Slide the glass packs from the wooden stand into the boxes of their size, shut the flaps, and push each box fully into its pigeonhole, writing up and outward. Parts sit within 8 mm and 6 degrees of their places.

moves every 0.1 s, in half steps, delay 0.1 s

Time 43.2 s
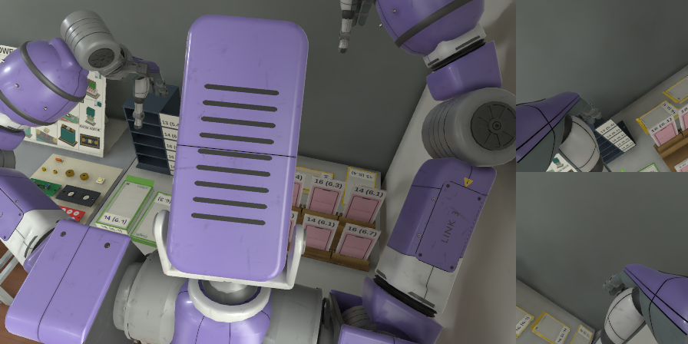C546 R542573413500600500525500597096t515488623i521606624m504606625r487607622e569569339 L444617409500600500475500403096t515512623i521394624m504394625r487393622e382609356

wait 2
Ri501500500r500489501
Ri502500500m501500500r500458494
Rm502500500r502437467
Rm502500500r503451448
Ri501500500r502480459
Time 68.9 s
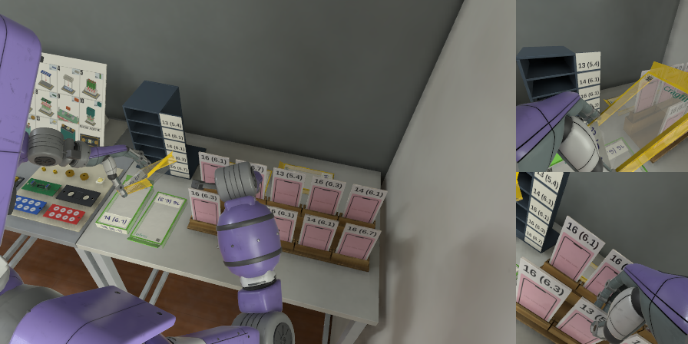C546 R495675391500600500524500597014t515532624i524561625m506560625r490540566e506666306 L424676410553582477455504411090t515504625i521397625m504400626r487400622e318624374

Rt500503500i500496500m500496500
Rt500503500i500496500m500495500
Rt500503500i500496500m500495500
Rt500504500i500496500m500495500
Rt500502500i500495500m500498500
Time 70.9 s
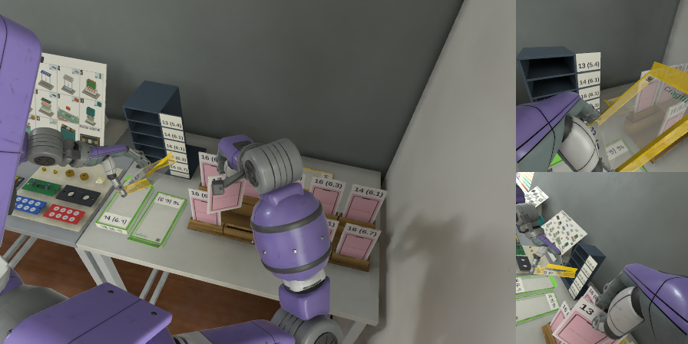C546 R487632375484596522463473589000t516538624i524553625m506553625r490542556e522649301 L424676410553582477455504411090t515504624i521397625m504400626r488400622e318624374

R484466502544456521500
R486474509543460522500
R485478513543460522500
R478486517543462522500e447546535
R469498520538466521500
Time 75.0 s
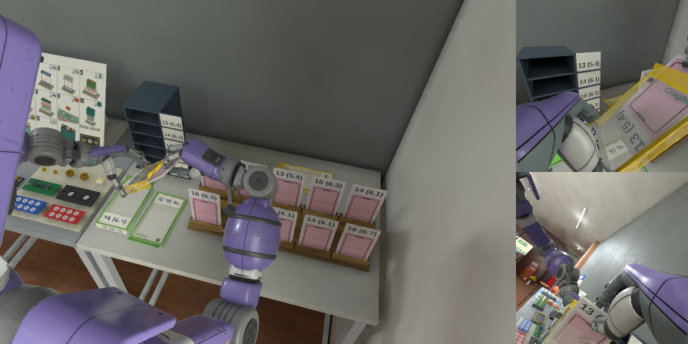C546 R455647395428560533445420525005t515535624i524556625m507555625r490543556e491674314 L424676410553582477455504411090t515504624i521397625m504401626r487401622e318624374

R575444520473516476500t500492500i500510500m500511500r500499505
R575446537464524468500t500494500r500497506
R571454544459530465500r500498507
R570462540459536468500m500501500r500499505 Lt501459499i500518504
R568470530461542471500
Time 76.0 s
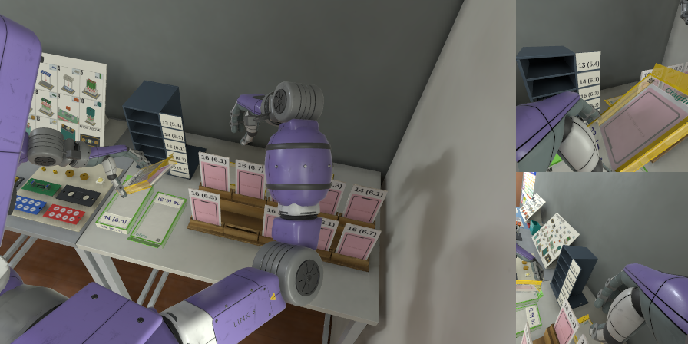C546 R496631406479597509467484593023t515528624i524566625m507566625r490540566e515636324 L424676410553582477455504411090t515504624i521397625m504401626r487401622e318624374

R608532501486556486500
R596564499487556485500
R575592498488552483500
R548600499493538485500
R528596500494526489500
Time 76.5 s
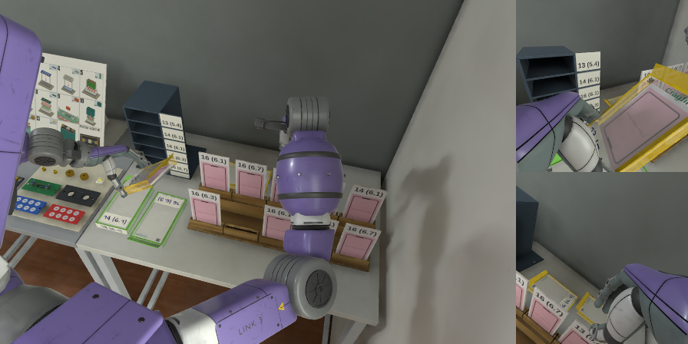C546 R522647406496600502516499599023t515528624i524566625m507566625r490540566e520636318 L424676410553582477455504411090t515504624i521397625m504401626r487401622e318624374

R511578500497512494500
R503556500
R499532499
hold
hold
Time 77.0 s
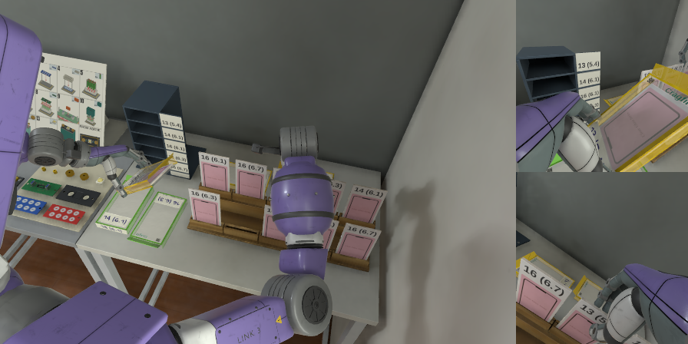C546 R524662405500600500524500597023t515528624i524566625m507566625r490540566e519644314 L424676410553582477455504411090t515504624i521397625m504401626r487401622e318624374

hold
Rt500502500i500498500m500497500
Rt500504500i500495500m500495500
Rt500504500m500495500
Rt500504500i500495500m500494500 Lt502459499i499518504
Rt500504500i500495500m500494500
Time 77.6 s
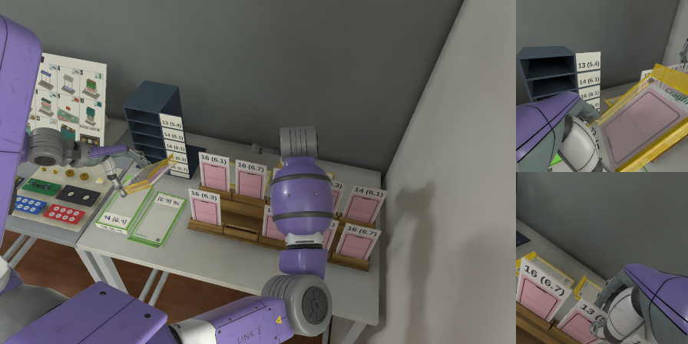C546 R524662405500600500524500597015t515532624i524561625m507561626r490540566e519644313 L424676410553582477455504411090t515504624i521397625m504401626r487401622e318624374

Ri500495500m500494500
Rt500504500i500495500m500494500
Rt500504500i500495500m500494500
Rt500504500i500495500
Rt500502499i499499499m499498498
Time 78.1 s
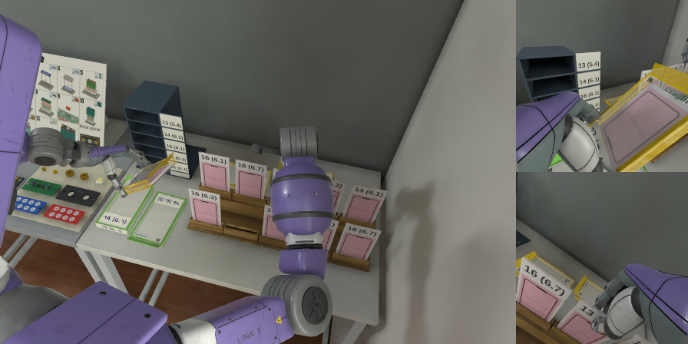C546 R524662405500600500524500597002t515536625i524554626m507553626r490540566e519644313 L424676410553582477455504411090t516504624i521397625m504401626r487401622e318624374

Rt500507497i499498498m499497497r500500498
Rt501511496i499497498m499495497r500500497
R500496500r500500497
R500474500i499496499r500500497
R500446500m500494497r500500497
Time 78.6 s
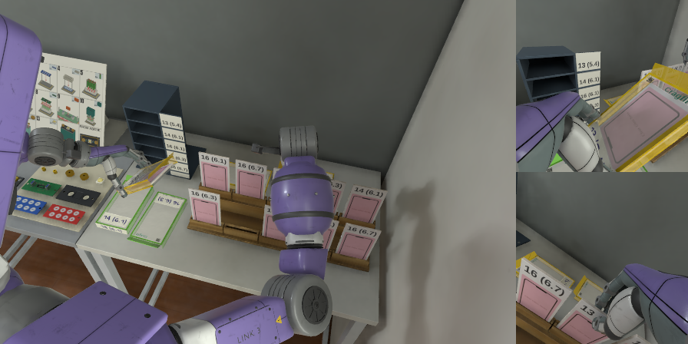C546 R524661405500600500524500597000t515537624i524553625m506553625r490540563e519644314 L424676410553582477455504411090t516504624i521397625m504401626r487401622e318624374

R500416497r500500497
R498396490501498501500r500501497
R498396465507490501500
R494410438514482503500r500501497 Lt500459499
R479434421524470507500
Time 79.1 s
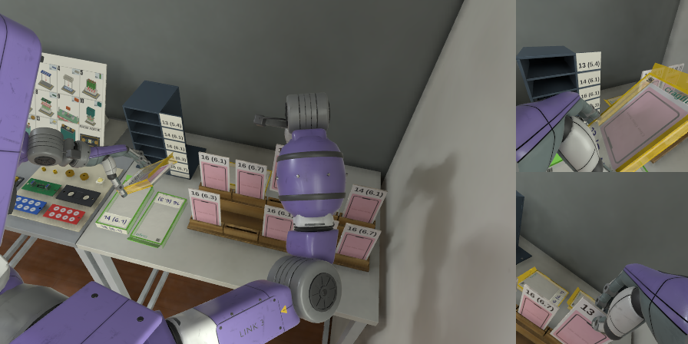C546 R523637400499600504519496598000t516537624i524553625m507552625r490541558e521634316 L424676410553582477455504411090t516504624i521397625m504401626r487401622e318624374

R462464418533460509500
R447478434537454511500t500510497m499495498r500501499
R437482456537452511500
R433486471537452511500
R432486478537452511500
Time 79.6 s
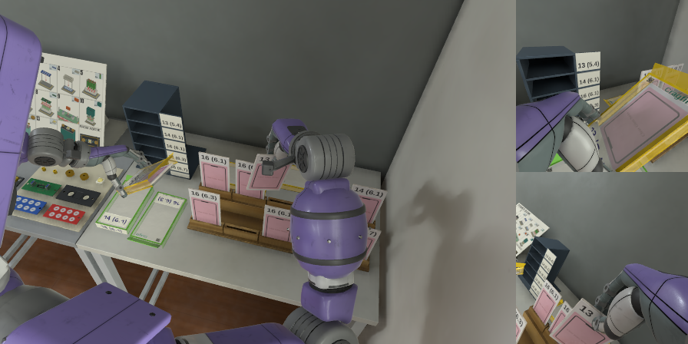C546 R510627384484593533482465592000t515538624i524553625m506552625r490543556e527643297 L424676410553582477455504411090t515504624i521397625m504401626r487401622e318624374

R430486480538452512500
R428488480538450512500
R429490481538450512500
R429490484538452512500
R426500490534456511500 Lt499459499
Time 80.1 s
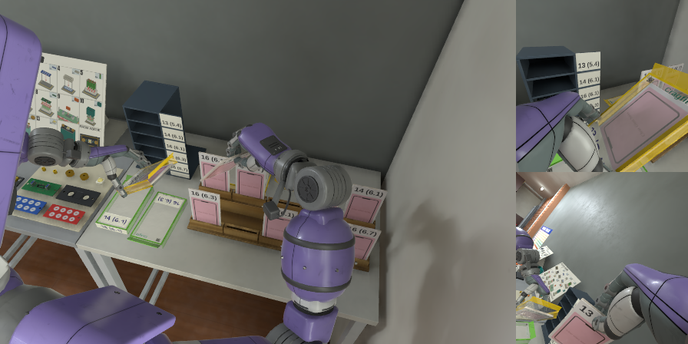C546 R492623380459577549454436562000t515538624i524553625m506552625r490543556e519657295 L424676410553582477455504411090t515504624i521397625m504401626r487401622e318624374

R425510497530462510500
R435522504520474505500
R452526509509488503500
R476516507
hold
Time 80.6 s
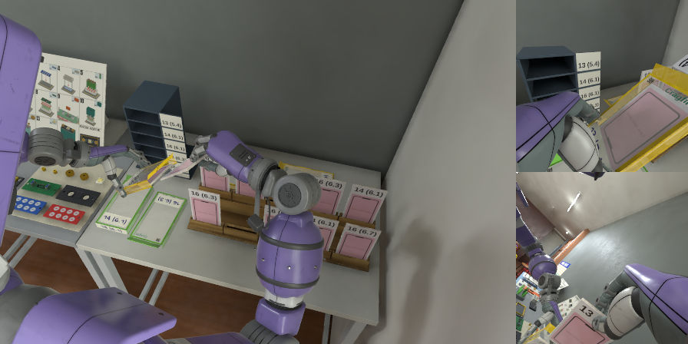C546 R473626379441563551445423531000t515538624i524553625m506552625r490543556e508668301 L424676410553582477455504411090t514505624i521397625m504401626r487401622e318624374

R500502500
hold
hold
hold
R501502499506496503500
R500502497511494503500
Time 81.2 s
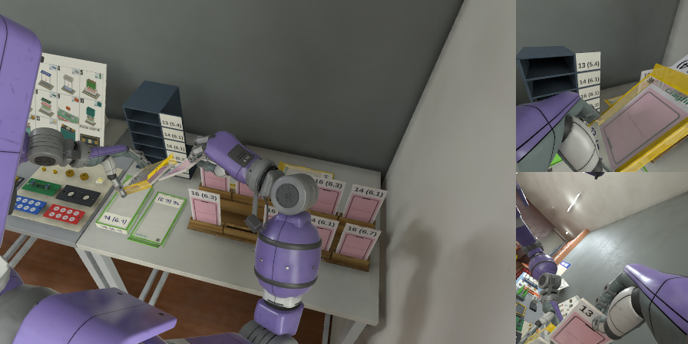C546 R473626380440562550445422531000t515538624i524553625m506552625r490543556e508668301 L424676410553582477455504411090t514505624i521397625m504401626r487401622e318624374

R499502499511494503500
R496504499511494503500t499509497r500501500
R489512503
R480518509501498501500
R480516506
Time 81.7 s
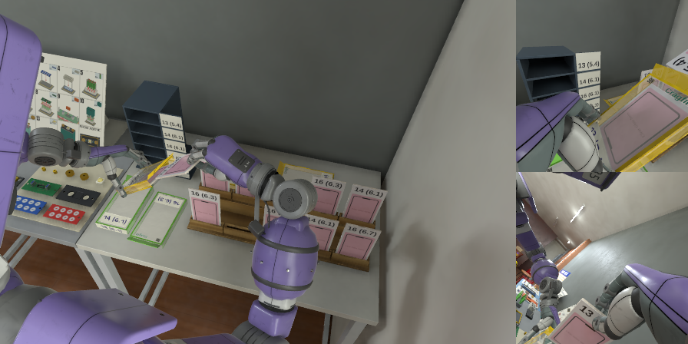C546 R471628379436556553446419521000t515538624i524553625m506552626r490543556e504671301 L424676410553582477455504411090t514505624i521397625m504401626r487401622e318624374

R486512500
R489508494
R489506494
R493508502499498501500
R494510511497496503500
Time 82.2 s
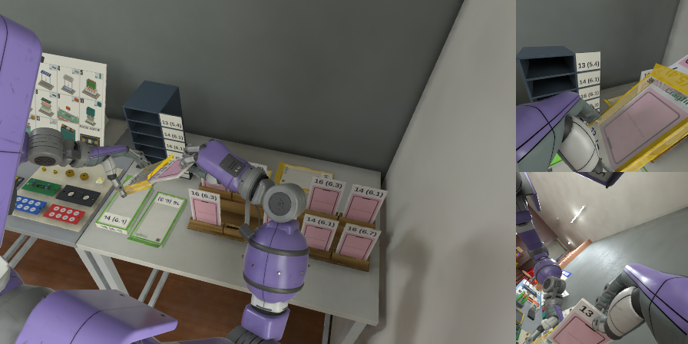C546 R467631380436556552446419521000t515538624i524553625m506552626r490543556e502673300 L424676410553582477455504411090t514505624i521397625m504401626r487401622e318624374

R497514525493490504500 Lt501458499i500517504
R496522535490486504500
R489530540489486506500
R481532537492488506500
R471538533494494503500
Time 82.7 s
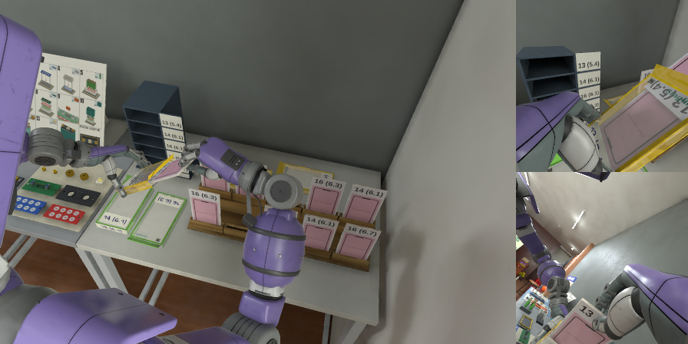C546 R465636386429556542447418521000t515538624i524553625m506552626r490543556e500672307 L424676410552582477455504411090t514505624i521397625m504401626r487401622e318624374

R462544527497498500500
R458546523
R461542520
R476524513
R493508504
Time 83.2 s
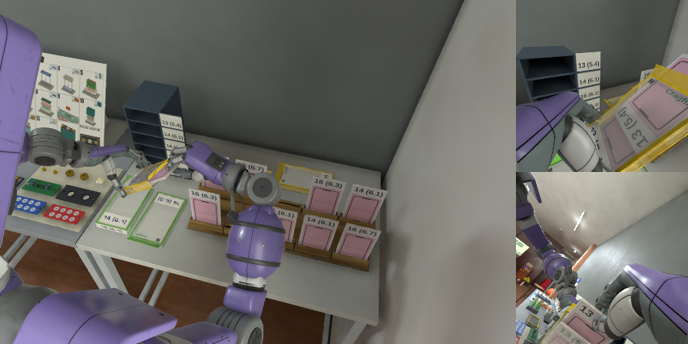C546 R455648394427556538448417522000t515538624i524553625m506552626r490543556e492675310 L424676410552582477455504411090t514505624i521397625m504401626r487401622e318624374

hold
hold
R497502500t499507498i499497499m500496498
R494506503t500502499i500499499m500499499
R492508503t500499500i500501500m500501500
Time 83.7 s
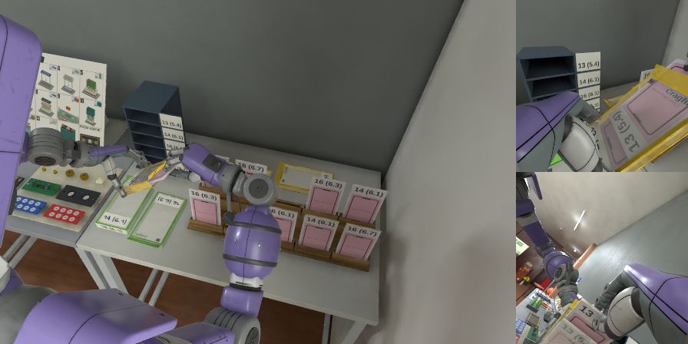C546 R454649394427557538448418522000t515537624i524553625m506552626r490543556e492675310 L424676410553582477455504411090t514505624i521397625m504401626r487401622e318624374

R493506504499500499500t500499500m500501500 Lt502458499i499516504
R494496506489504494500t500498500i500502500m500502500
R494488509480508489500t500498500i500503500m500503500
R487486510484506490500t500495500i500507500m500507500r500499501
R478492512t500491500i500510500m500511500r500499505
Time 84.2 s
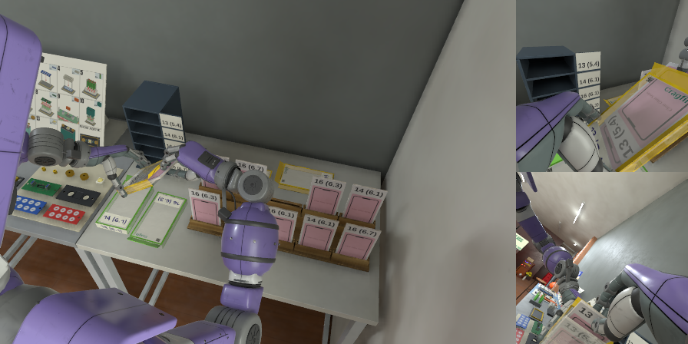C546 R452649396431563535445422530006t515535624i524556625m506555626r490543556e493674311 L424676410553582477455504411090t516504625i521397625m504401626r487401622e318624374

R473504513t500494500r500499505
R479516510r500499505
R493520502r500499505
R507518496r500499504
R517512491r500499503
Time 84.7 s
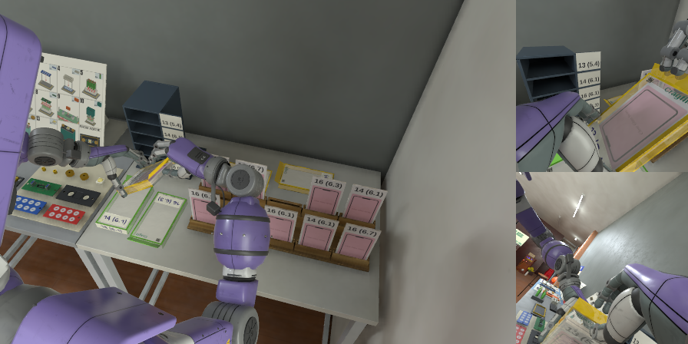C546 R447651398432565534444424532023t515528624i524566625m506566626r490541563e491674313 L424676410553582477455504411090t516504625i521397625m504401626r487401622e318624374

R521506490
R522506488 Lt500459498
R522510488
R515518490
R510522493
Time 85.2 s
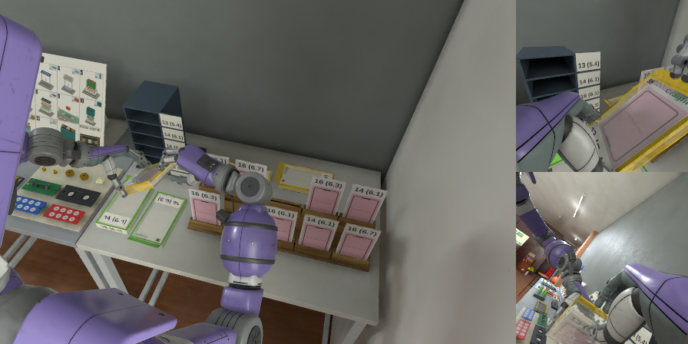C546 R453654395432564534444424532023t515528624i524566625m506566626r490540566e493675310 L424676410553582477455504411090t516504625i520397625m504401626r487401622e318624374

R501522499
R494518503 Lt499459498r501510502
R493512504
R494506503
Li501517504m501515500r501509501
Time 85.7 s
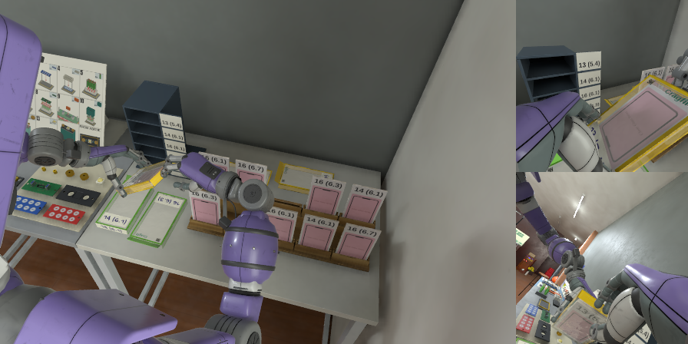C546 R453658395432564534444423532023t515528624i524565625m506565625r490540566e492676308 L424677410552582478456504410090t514504625i520397625m503400626r487400623e318624374

R499502501
R506492497i500501501m500502500
R513482493
R511486494
Rm500499500
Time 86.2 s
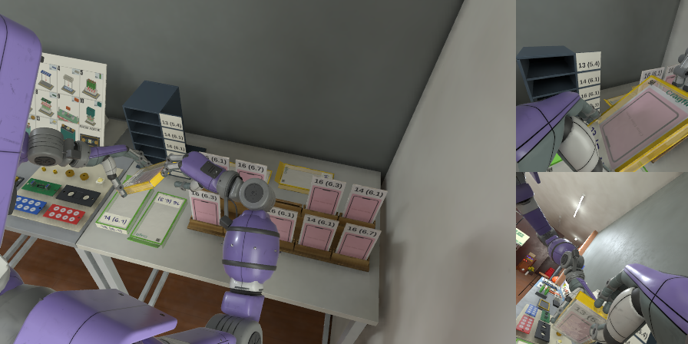C546 R454657394432565534444424532024t515528624i524566626m506567625r490540566e493676308 L424676410553582477456504411090t514504624i521397625m504400626r488400622e318624374

Rm500499500
hold
R503496497 L500498500
R517480488 L499494499499490504500
R524460478 L496490496496476510500
R490442465 L494484492493462516500
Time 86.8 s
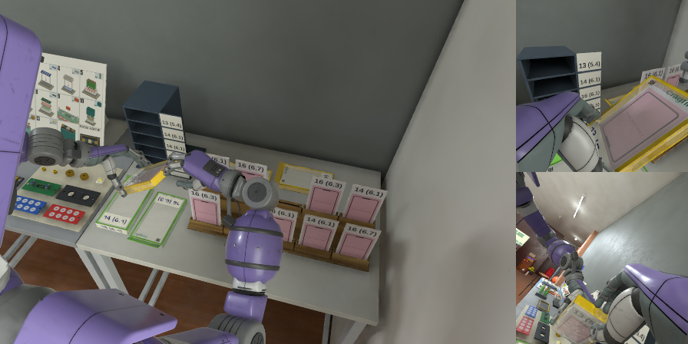C546 R456654393432565534444424532024t515528624i524566626m506566625r490540566e495675307 L424676410552583479458503409090t514504624i521397625m504400626r488400622e318624374

R444434454 L493478490490452519500
R414454447 L491474492492446520500t502460499i499517504r500509501
R397480445 L493474493492444523500
R403516447 L493474493489444523500e566490544
R413538452 L494474492489444523500e576484546
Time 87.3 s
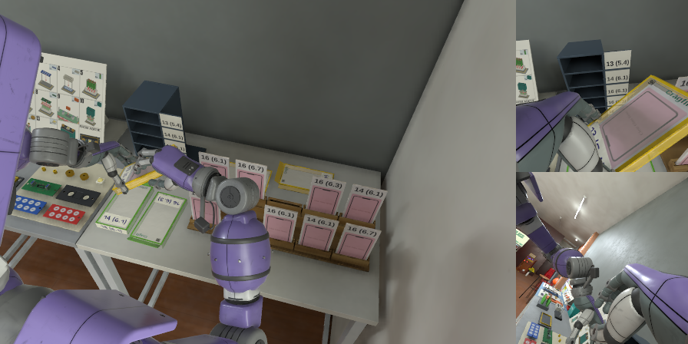C546 R444642382432565535444424532024t515528624i524566626m506566625r490540566e494677303 L422671408545589492498493400090t515504625i521397625m503400626r487400622e326625380

R430542463 L494474492490444524500e583486544
R454532475 L494476492490446524500e585484539
R479518488 L494476492489446523500e584466531
R493506496 L496474493488444524500e582446527
L496476493489444526500e578428520
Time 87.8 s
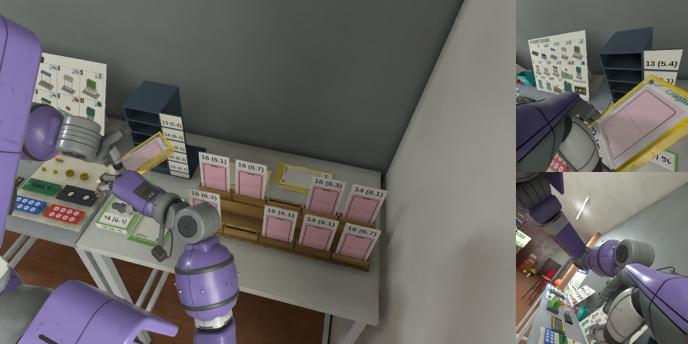C546 R425650371432565535444424532024t515528624i524566626m506566625r490540566e486684294 L419664406525597503555488417090t515504625i521397625m503400626r487400622e347619391

L494476494490444524500e574414510
L493472496489444523500e568406499
L493474496489444523500e566418492
L496476504489446523500t499459499e565430488
L499482516490450521500e562444485
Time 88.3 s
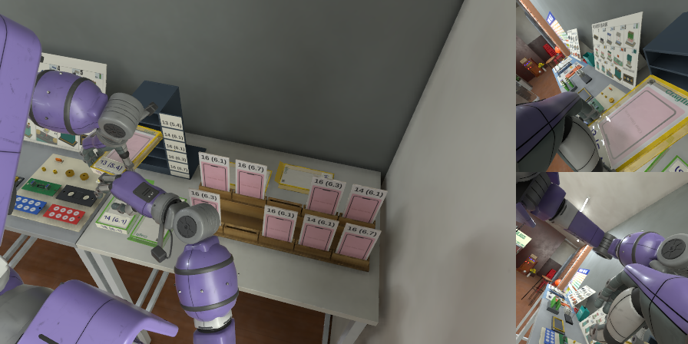C546 R425650371432565534444424532024t515528624i524566626m506566625r490540566e486684294 L416657405502600501591498459090t515504625i521397625m503400626r487400622e366598392

L508488535493466513500e554460485
L513496549497484506500e548476488
L513502547e538484490
L512500534e531486491
L512500520e521490493
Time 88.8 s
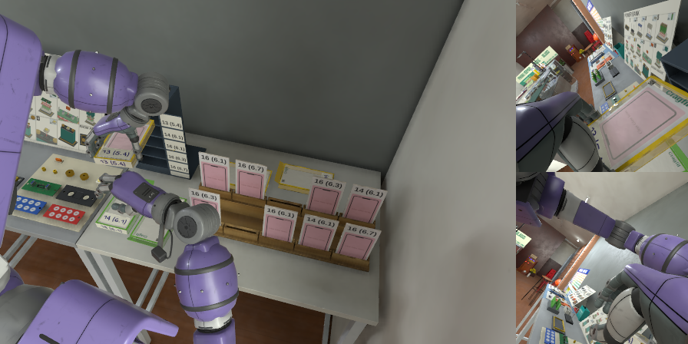C546 R425650372432565534444424532024t515528624i524566626m506566625r490540566e486684294 L418655414491599494599508485090t515504625i521397625m503401626r487400622e381588389

L510500510e520492494
L506498511501504499500e510492496
L499500516501506499500
L495500526503510500500
L493500535503512500500
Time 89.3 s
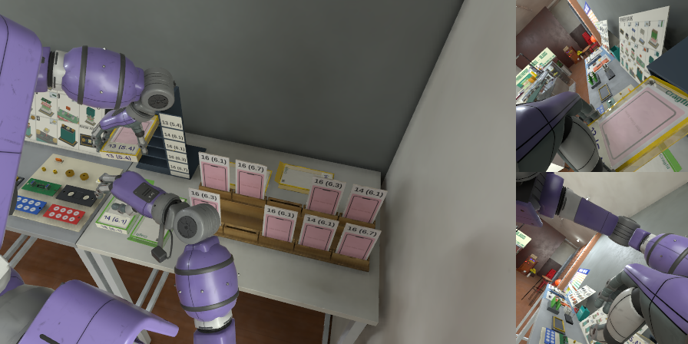C546 R425650371432565534444424532024t515528624i524566626m506566625r490540566e486684294 L420655418492599494598507483090t515504625i521397625m503400626r487400622e384586388

L498504542503510500500
L503506551504506499500
L508508555507504498500
L511508555507504498500
L511506549507502498500
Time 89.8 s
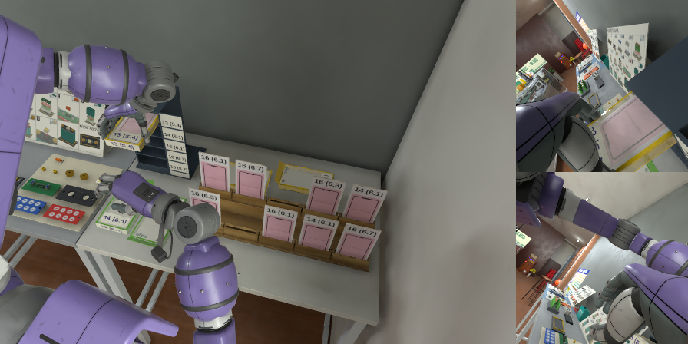C546 R425650371432565534444424532024t515528624i524566626m506566625r490540566e486684294 L420656431492600498597507475090t515504625i521397625m503400626r487400622e386590388

L509504539
L507504524504500499500
hold
hold
hold
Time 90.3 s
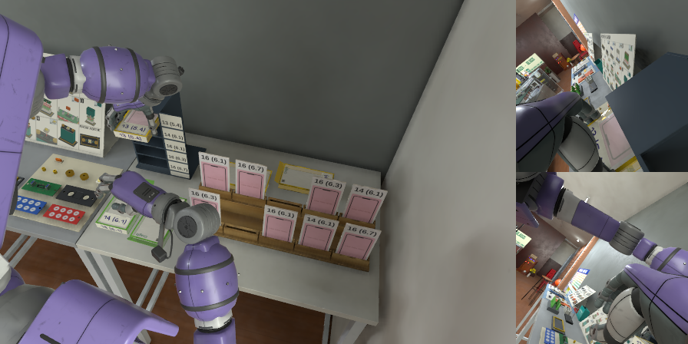C546 R425650371432565534444424532024t515528624i524566626m506566625r490540566e486684294 L422657440493600502597507475090t515504625i521397625m503400626r487400622e391594388

Lt499469501i500512503m502511500r500507501
Lt499490501i500504501m501504500r500502500
Lt500501500i500499500m500499500r500499500
Lm499498500r500499500
Lt500500501i500497499m499498500r500498500
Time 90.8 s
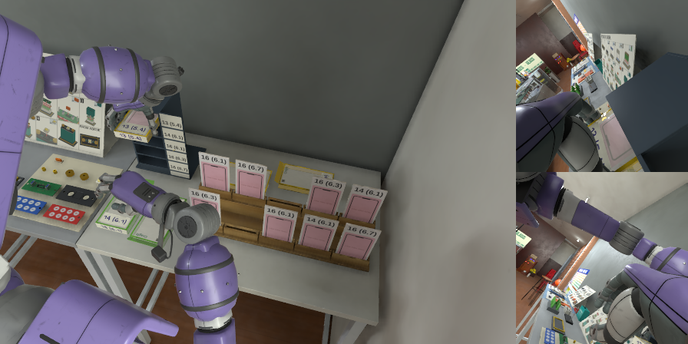C546 R425650371432565534444424532024t515528624i524566626m506566625r490540566e486684294 L422657440493600502597507475093t514507624i521397625m504400626r487400622e391594388

Lt501500500i500497498m500497500r500497500
Lt501505499i500491496m500494499r500494499
Lt501509496i500487493m501493497r500493498
Lt500508497i500490494r500494498
Lt500504498i500497498m501497499
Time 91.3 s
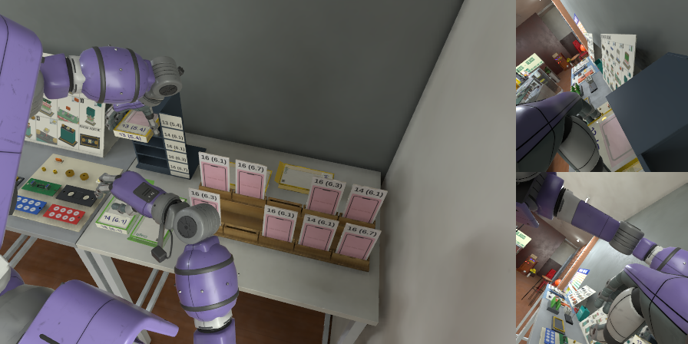C546 R425650371432565534444424532024t515528624i524566626m506566625r490540566e486684294 L422657440493600502597507475096t515512623i521391623m503393625r487393621e391594388

L499500496503500500500i501501500
L491500475513500496500i501501500m500499500
L484500451524500490500
L479500438527500487500
L478500439525498488500
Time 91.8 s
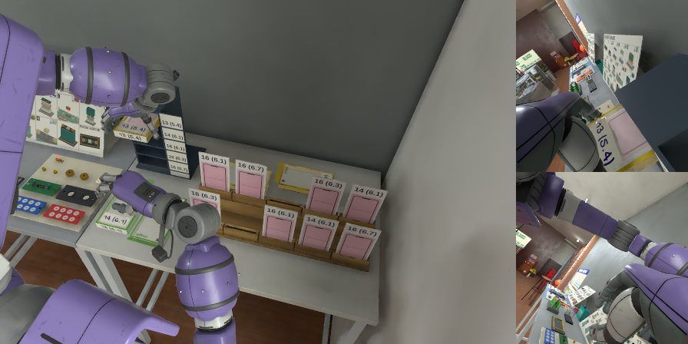C546 R425650372432564534444424532024t515528624i524566626m506566625r490540566e486684294 L421657436495599509597507475096t515516621i521393624m504390624r487390620e384589389

L467502468515498493500
L456502502
L458502520
L468500527e477500500
L486500531e497500500
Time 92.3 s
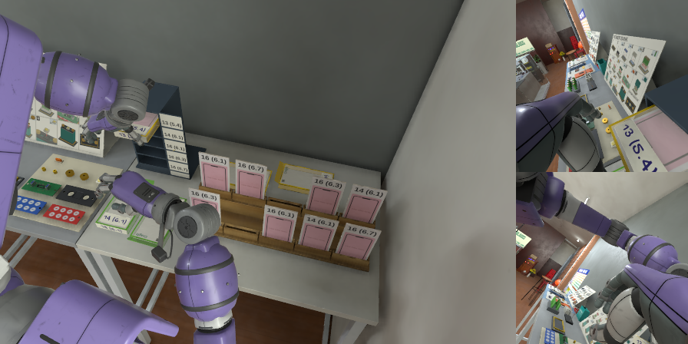C546 R425650371432564534444424532024t515528624i524566626m506566625r490540566e486684294 L411657429502597524597503477096t515516621i521394624m504390624r487390620e370585389

L502500535
L509500537
L509498537
L507500530
L506500523
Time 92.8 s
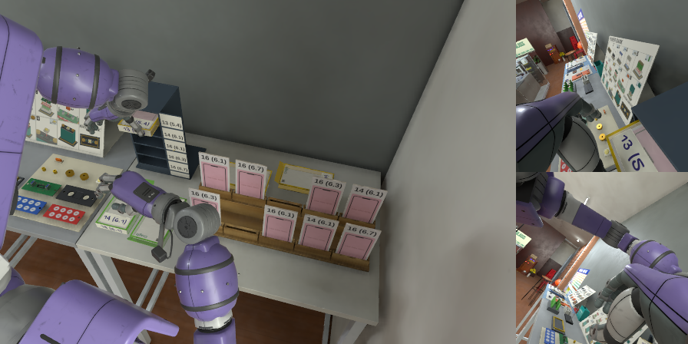C546 R425650371432565534444424532024t515528624i524566626m506566625r490540566e486684294 L410657439502597524597504477096t515516621i521394624m504390624r487390620e372587389

L503500511
L500498500
L494488477
L487470456
Re500498500 L480442447e460452481
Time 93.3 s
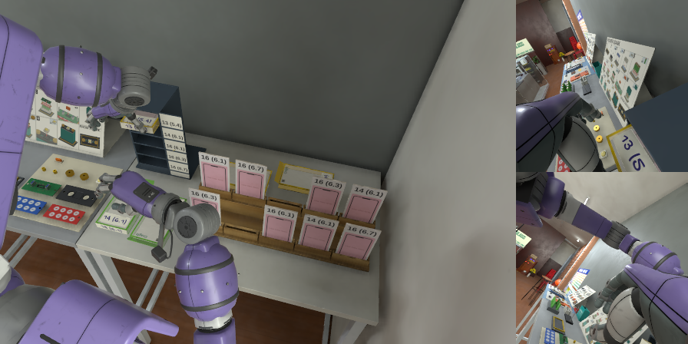C546 R425650372432565534444424532024t515528624i524566626m506566625r490540566e486684294 L411656440502597524597504476096t515516621i521394624m504390624r487390620e372587389

L475418448e456444474
L480424463e464456476
L486444480e477472483
L493470490
L497490497500500500500
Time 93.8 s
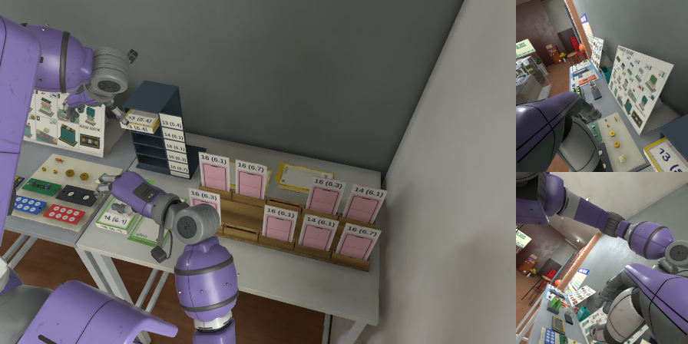C546 R425650371432564534444424532024t515528624i524566626m506566625r490540566e486684294 L405639428502597524597503476096t515516621i521394624m504390624r487390620e362575384

L500500500
hold
hold
B502499494
B505498485
B509497474
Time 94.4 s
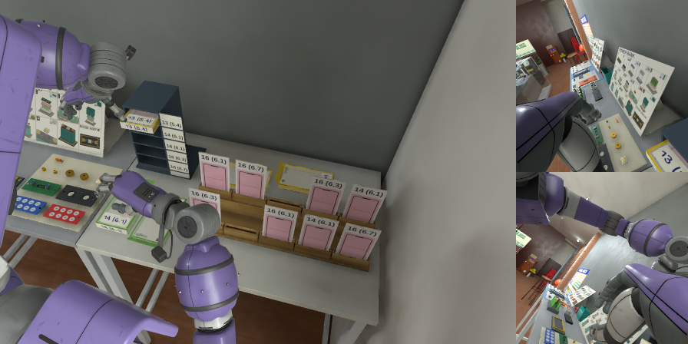C546 R425650371432565535444424532024t515528624i524566626m506566625r490540566e486684294 L406637428503597525597503476096t515516621i521394624m504390624r487390620e363575384

B513496464
B517494455
B520493447
B522492439
B523491434
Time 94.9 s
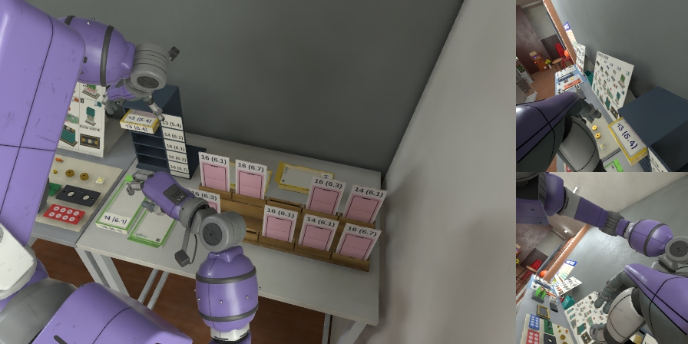C546 R443650374438565545449424540024t515528624i524566626m506566625r490540566e492684288 L433637433506597524592503462096t515516621i521394624m504390624r487390620e383575396

B525490429
B526490424
B527490422
B527489423
B527489423
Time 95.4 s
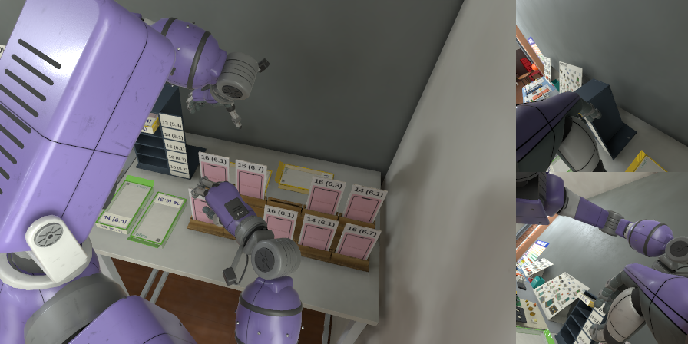C546 R478650371453565560463424553024t515528624i524566626m506566625r490540566e501684275 L484637431512597521578504438096t515516621i521393624m504390624r487390620e426575408

B527490424
B525491430
B523491435
B521492440
B518493448
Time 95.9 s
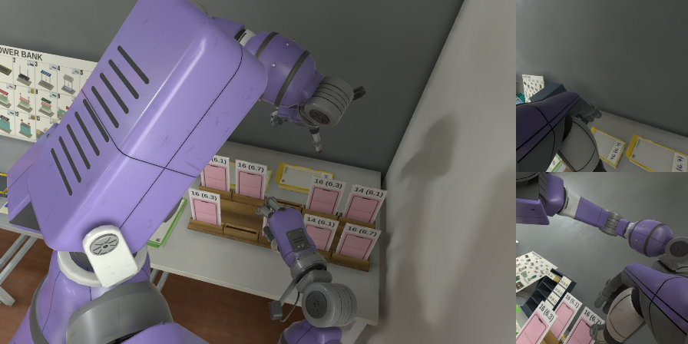C546 R510650358471565571479424561024t515528624i524566626m506566625r490540566e506684260 L533637414518597517558504419096t515516621i521393624m504390624r487390620e471575408

B515494456
B512496466
B509497475
B505499487
hold
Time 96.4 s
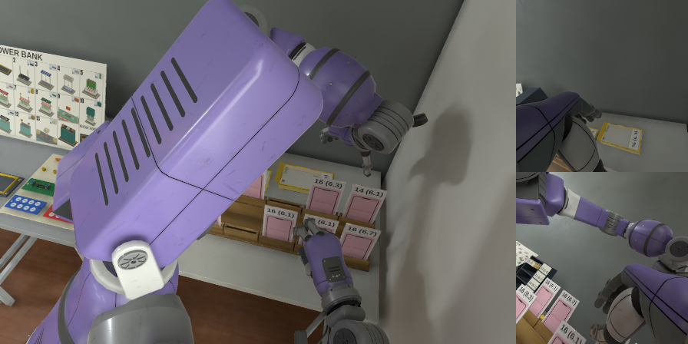C546 R526650347482564574488424563024t515528624i524566626m506566625r490540566e506684251 L557637399520597514545504411096t515516621i521393624m504390624r487390620e495575403

hold
hold
hold
Li500497498
hold
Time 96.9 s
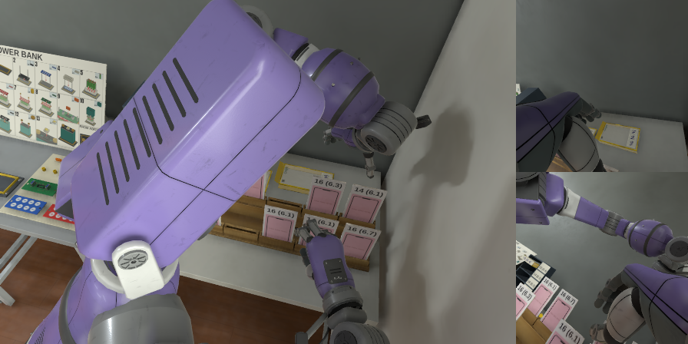C546 R526650347483565574489424564024t515528624i524566626m506566625r490540566e506684250 L558637398520597514544503410096t515516621i521393624m504390624r487390620e496575403

hold
L497506503493510507500
L496514507486522514500
L496520513479534521500
L493526516473542527500
